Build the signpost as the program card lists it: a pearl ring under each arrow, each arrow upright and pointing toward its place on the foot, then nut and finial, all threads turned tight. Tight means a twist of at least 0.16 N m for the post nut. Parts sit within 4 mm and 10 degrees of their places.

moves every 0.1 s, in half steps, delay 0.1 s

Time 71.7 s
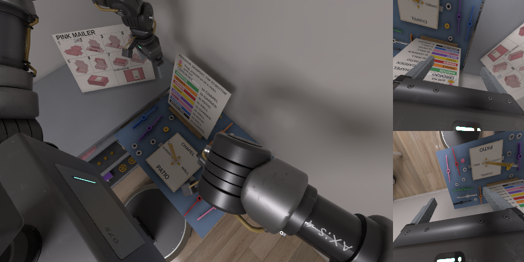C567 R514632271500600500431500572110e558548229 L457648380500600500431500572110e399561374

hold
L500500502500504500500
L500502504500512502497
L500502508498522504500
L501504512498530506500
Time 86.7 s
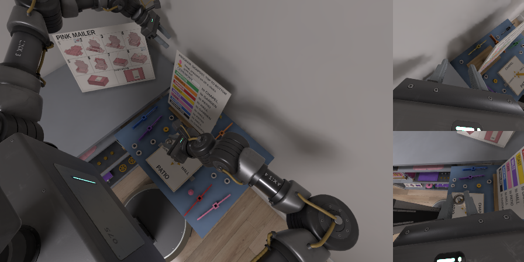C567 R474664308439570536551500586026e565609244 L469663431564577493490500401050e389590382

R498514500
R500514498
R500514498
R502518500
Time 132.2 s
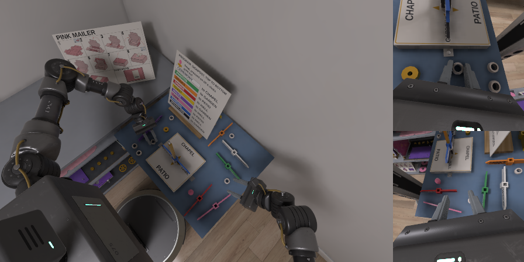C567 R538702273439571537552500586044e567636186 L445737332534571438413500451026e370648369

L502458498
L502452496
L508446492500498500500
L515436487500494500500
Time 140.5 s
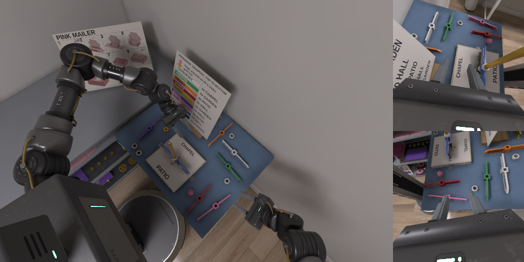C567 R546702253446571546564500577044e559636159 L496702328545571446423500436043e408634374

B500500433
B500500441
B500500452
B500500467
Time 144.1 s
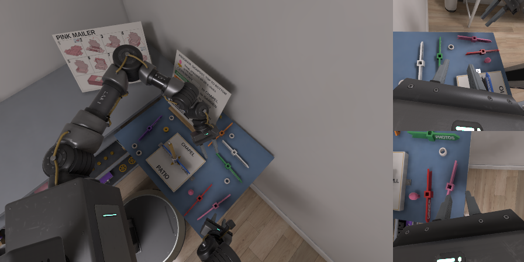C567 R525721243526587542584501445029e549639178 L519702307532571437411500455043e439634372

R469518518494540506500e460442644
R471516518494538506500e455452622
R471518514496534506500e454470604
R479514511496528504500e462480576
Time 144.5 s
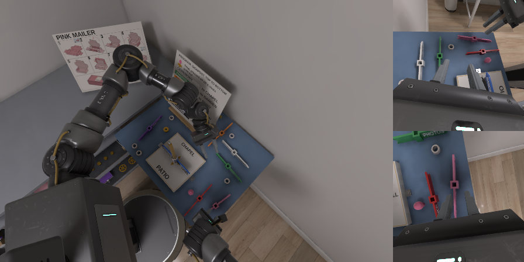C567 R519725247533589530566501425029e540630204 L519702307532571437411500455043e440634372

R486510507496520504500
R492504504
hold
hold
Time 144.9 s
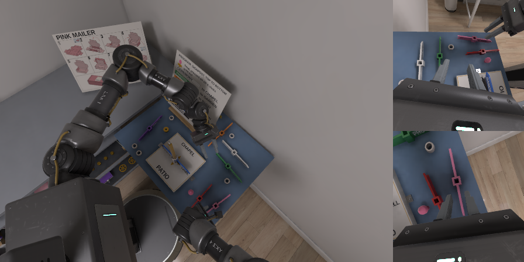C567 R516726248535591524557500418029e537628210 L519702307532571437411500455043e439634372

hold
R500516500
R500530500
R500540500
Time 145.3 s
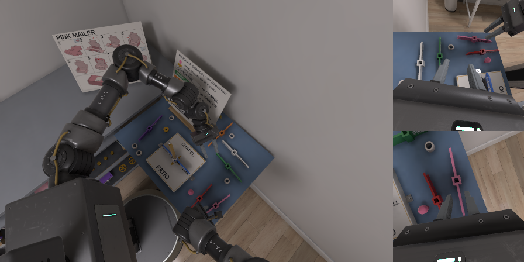C567 R516729248535591524557500418029e537631210 L519702307532571437411500455043e439634372

R500540500 L500500500
R498538498
R498532498
R498518500
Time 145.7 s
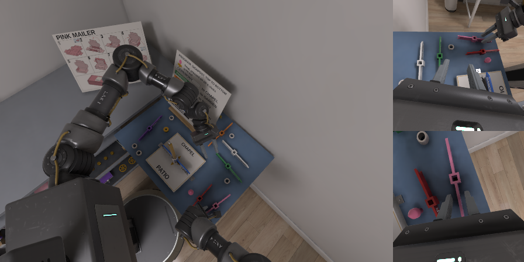C567 R516737248535591524557500418029e537639210 L519702307532571437411500455043e439634372

R500506500
hold
hold
R500500500500500500471
hold
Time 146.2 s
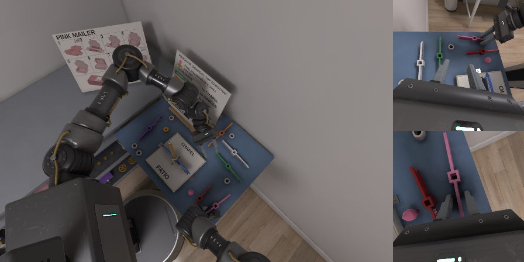C567 R516738248535591524557500418029e537640210 L519702307532571437411500455043e439634372

hold
hold
hold
hold
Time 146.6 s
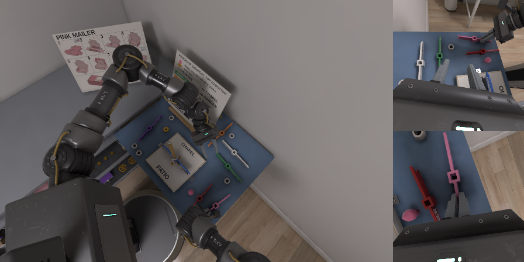C567 R516738248535591524557500418005e537640210 L519702307532571437411500455043e439634372

R500496498
R500482500
R500466500
R500454500
R500450502500502500500e496448502
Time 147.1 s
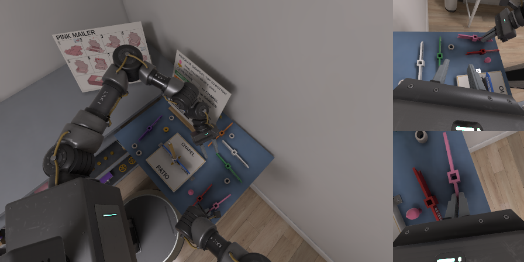C567 R516734248535591524557500418005e537635210 L519702307532571437411500455043e439634372

R502440506500504500500e483418513
R501428510500506500500e477402513
R501414512500506500500e478402501
R501402514500508502500e477402489
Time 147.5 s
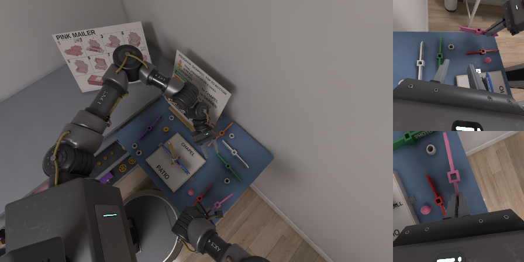C567 R516720249535591523555500416005e534617212 L519702307532571437411500455043e439634372

R503396514498512502500e477404483
R501394512498514500500e475406479
R501394512500514500500e459398478
R500394508500516500500e447388475
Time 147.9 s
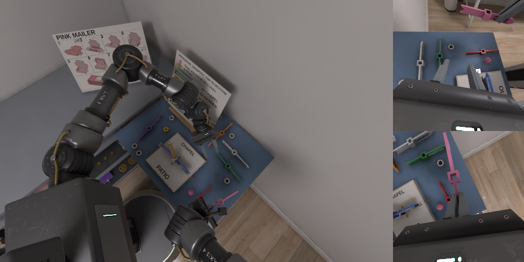C567 R517699252536591520548500412005e528597208 L519702307532571437411500455043e439634372

R498394504500520500500e447398471
R496394500500522500500e454416468
R498398492500528500500e456428468
R499400486500532500500e444422467
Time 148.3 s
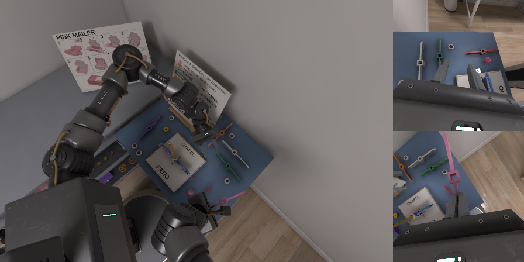C567 R516677253539591515534500406005e517578201 L519702307532571437411500455043e439634372

R497412482500532500500e436426469
R495426482500530498500e445444473
R497446484500524500500e465466482
R501462488500518500500
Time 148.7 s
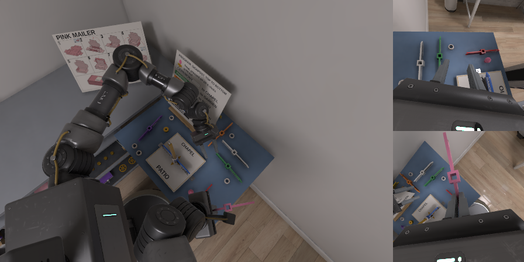C567 R515660249542591506513501401005e507566195 L519702307532571437411500455043e439634372

R502482494
hold
hold
hold
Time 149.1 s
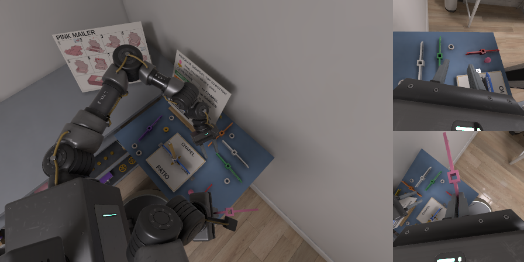C567 R515657248542591504508501400005e506565194 L519702307532571437411500455043e439634372

B500500506
B500500516
B500500530
B500500542
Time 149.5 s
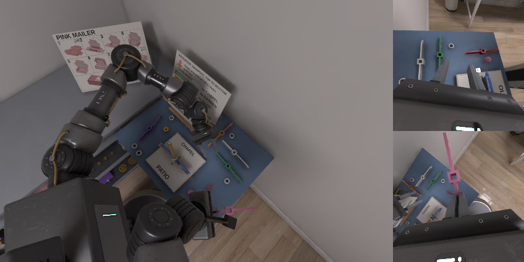C567 R515657250541591505511501401005e507565198 L516702309534571438412500452043e433634373

L496500504 B500500552
R498500502 B500500561
R498500502 B500500568
L498498500 B500500573
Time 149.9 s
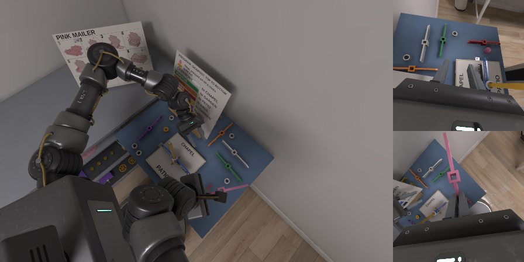C567 R508657266540591511526500403005e508565214 L500702325543571444421500439043e406634374

B500500578
B500500581
L498500500 B500500581
B500500579
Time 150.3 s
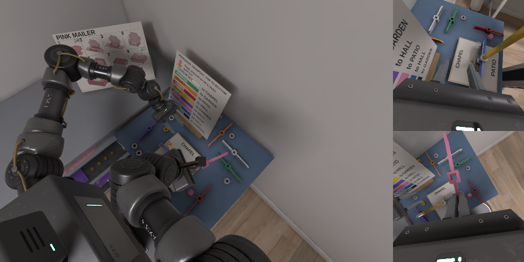C567 R494657286537591520547500412005e506565236 L473702341555571455437500423043e369634367

B500500576
B500500571
B500500564
B500500556
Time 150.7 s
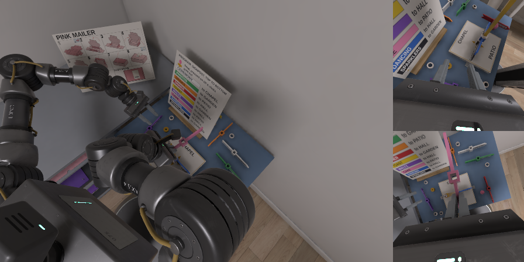C567 R477657302532591527565500424005e500565254 L444702351563571468455500411043e339634354

L504500498 B500500547
B500500535
B500500522
R504500498 B500500511
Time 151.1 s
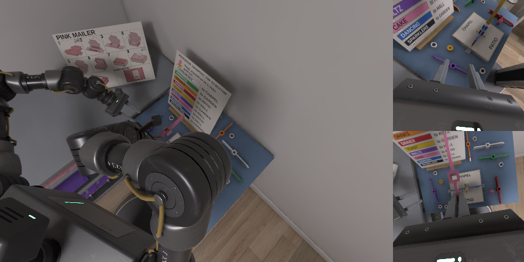C567 R465657309528591531574500433005e495565264 L428702353567571476466500406043e325634346

R506500498 L504498500
hold
L502500500
hold
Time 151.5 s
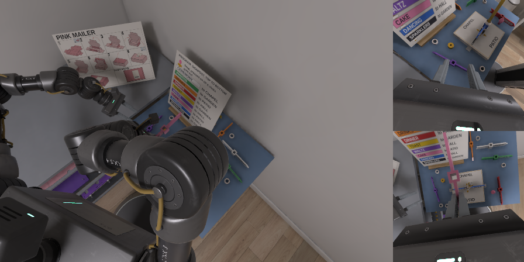C567 R465657309527591532575501434005e495565264 L427702354567571477467500405043e324634345

hold
hold
hold
R502500498500506500500
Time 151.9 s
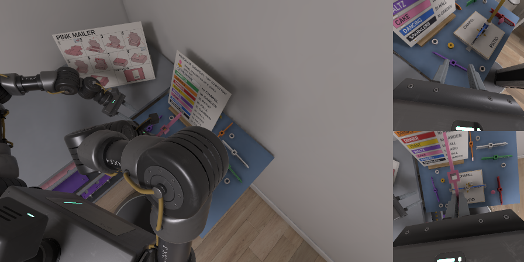C567 R465657309527591532575500434005e495565264 L427702354567571477467500405043e324634345

R504500498500510500500
R504504498500510500500
R504506498500510500500
hold
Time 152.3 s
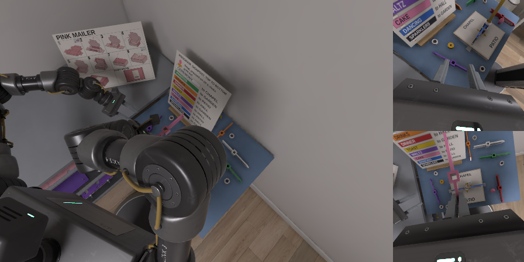C567 R466658309530591530570500429005e494565265 L427702354567571477467500405043e324634345

hold
hold
R505500480
R508502462
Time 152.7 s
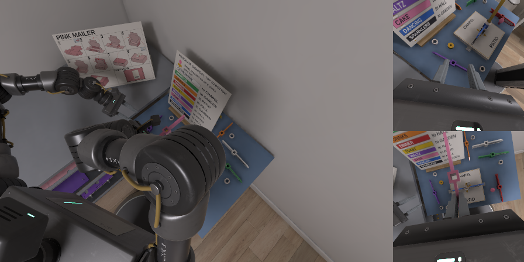C567 R466658307530591529569500428005e495565264 L427702354567571477467500405043e324634345

R510504456
R510510462
R505518478
R500524492
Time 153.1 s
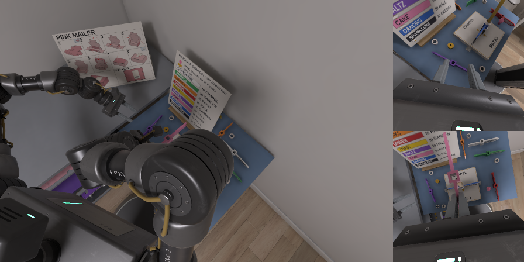C567 R468660300530591530570501428005e497565263 L427702353567571477467500405043e324634345

R500526500
R500526500
R500522498
R500516498
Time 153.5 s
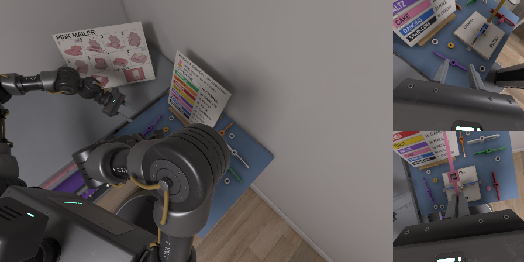C567 R468665300530591529569500428005e496567267 L427702354567571477467500405043e324634345

R500512500
R500514500
R500516500
R500520500
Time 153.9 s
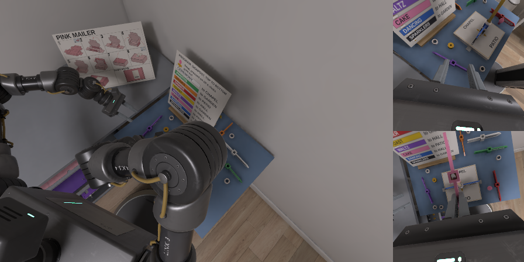C567 R468668300530591529569500428005e496569269 L427702354567571477467500405043e324634345

R500534500e487516521
R500552500e482528531
R500568500
R500578500
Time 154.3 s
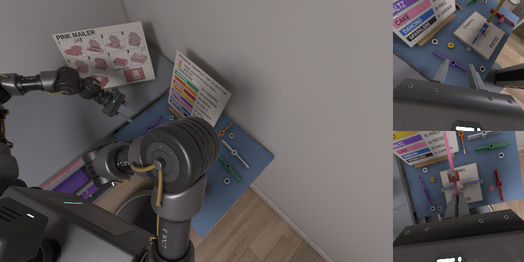C567 R468678300530591529569500428005e493575275 L427702353567571477467500405043e324634345

R500580500
R498582500
R498580500
R500580500e474564543
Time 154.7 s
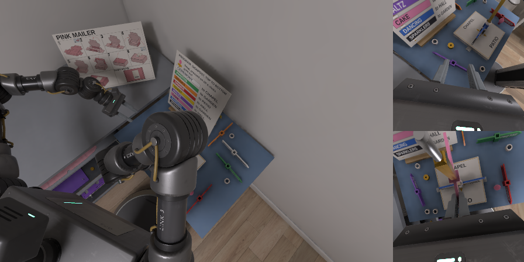C567 R468695300530591529569500428005e488588286 L427702354567571477467500405043e324634345

R500580500
R498578500
R498566500
R498550500
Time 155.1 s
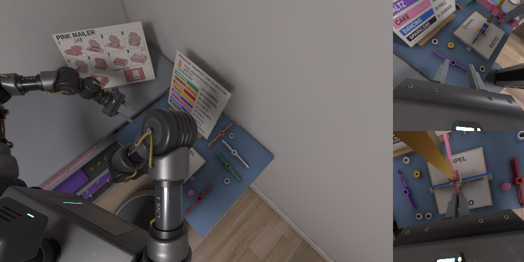C567 R468711300530591529569500428005e484602293 L427702354567571477467500405043e324634345

R498534500
R500522500
R500510500
R500504500500500500517
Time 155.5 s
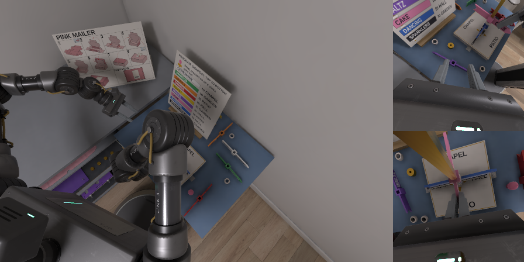C567 R468716300530591529569500428005e483607295 L427702354567571477467500405043e324634345

hold
hold
hold
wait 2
R491486489 L501512480500506500500
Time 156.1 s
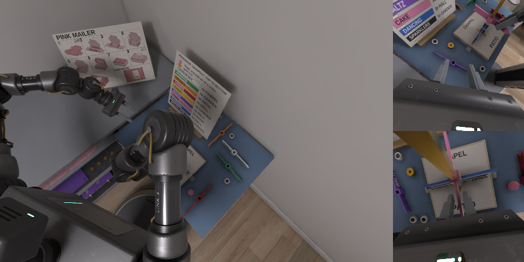C567 R468716300530591529569500428022e483607295 L427702354567571477467500405043e324634345

R483474481500498500500 L502526460500514500503
R485464475500496500500 L501542434500524500500
R499464476500494500500 L502550418500530500500
R533472484500490500500 L505560406500534500500
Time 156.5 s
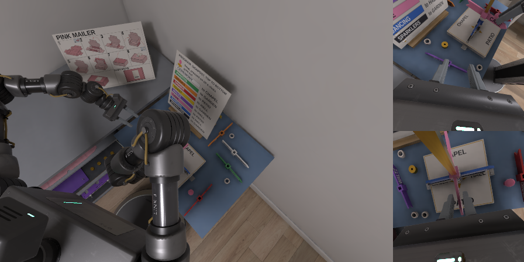C567 R465711296529591530571500429022e480601293 L427709344563571469456500410046e327637346

R564486495500484500500 L505562402500536500500
R588490507500478500500e607490484 L505560408500534500500
R597488513500474500500e636490471 L504554416500532500500
R593478517500468500500 L501540436500524500500
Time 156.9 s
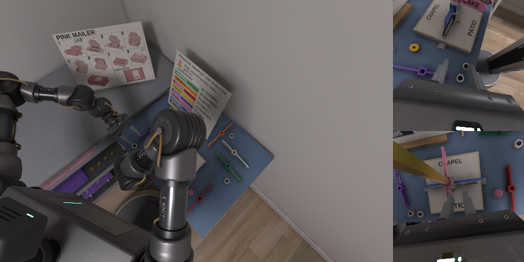C567 R479707296525591533579500439022e501599290 L428721325554571455436500423046e335644349

R583468520500466500500 L499530452500518502500e532512508
R571462528500464500500 L499514474e520502505
R562464535500464500500 L501504490500504500500
R562480545500464500500
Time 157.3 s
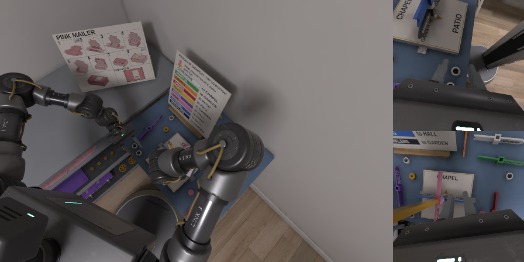C567 R495701301516591538591501459022e532598275 L428726317549571449428500431046e339646350

R565496556502464500500 L500500502
R563514557502468498500
R559522553500474498500e563548453
R544522542500482500500e538536470
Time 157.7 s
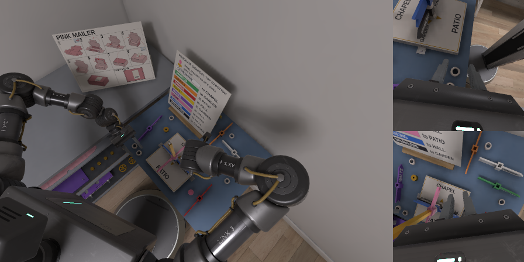C567 R508701312507591541598501481022e552607262 L428726317549571449428500431046e339646350

R530514530502486500500
R513508515
hold
hold
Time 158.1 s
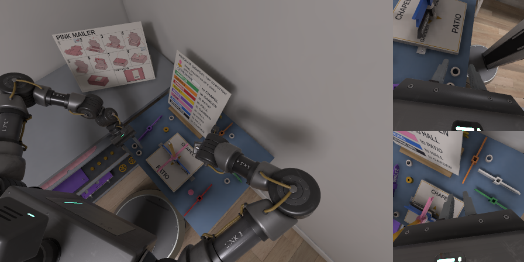C567 R514704318504591542599501490022e555611259 L428726317549571449428500431046e339646350

hold
hold
L500514500
L500530500
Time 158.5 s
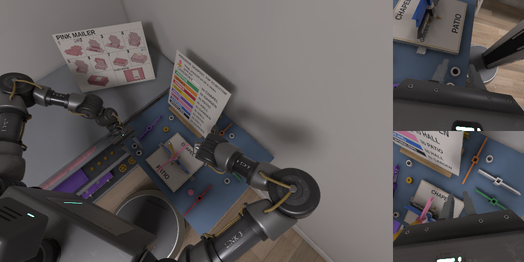C567 R513704318504591542599500489022e555611259 L428726317549571449428500431046e339647350

L500538500
R500500500 L500538502
L498536502
L500532500
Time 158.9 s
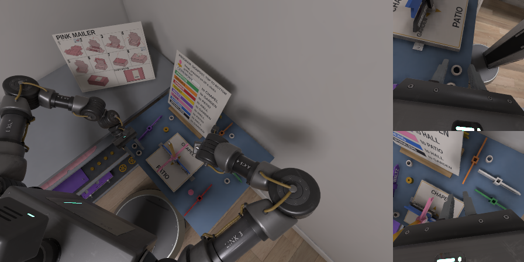C567 R513704318504591542599500489022e555611259 L428734317549571449428500431046e340652350

L500520500
hold
hold
L500500500500500500460
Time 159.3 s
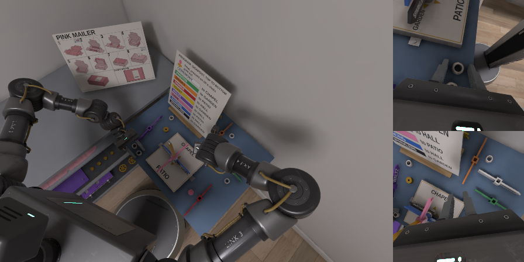C567 R513704318504591542599500489022e555611259 L428737317549571449428500431046e341653350

L500500500500500500460
L500500500500500500460
L500500500500500500465
hold
